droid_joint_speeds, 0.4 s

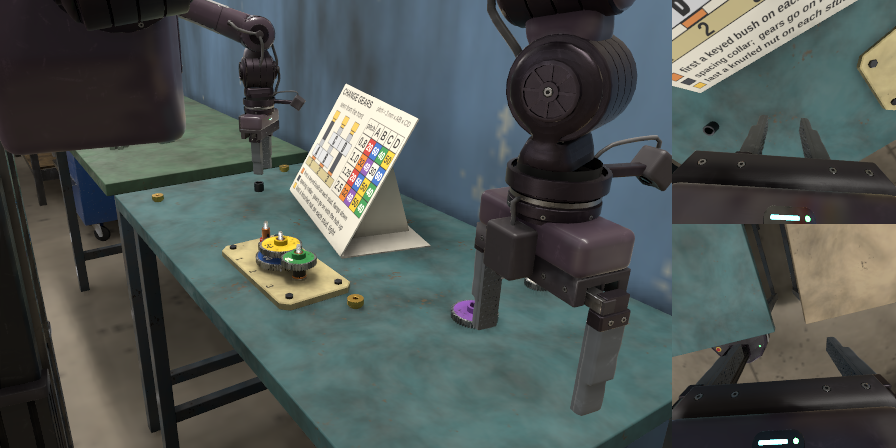R joints 9 112 -26 121 -66 10 117, 330 -437 1090, 0 0 -100, 0 -100 0, 110. L joints 79 85 -101 92 -67 -1 59, 381 506 976, 0 -1 -100, -61 -79 1, 41. Torso joints 881. Base. Camera 32 -747 1362, 36 85 -38, 92 -39 0

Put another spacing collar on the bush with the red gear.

[0.00, 0.00, 0.00, 0.00, 0.00, 0.00, 0.00, 0.00, 0.28, -0.36, -0.44, -1.23, 0.06, 0.52, -0.99, 0.59, 0.000, 0.000, 0.000, 0.000]
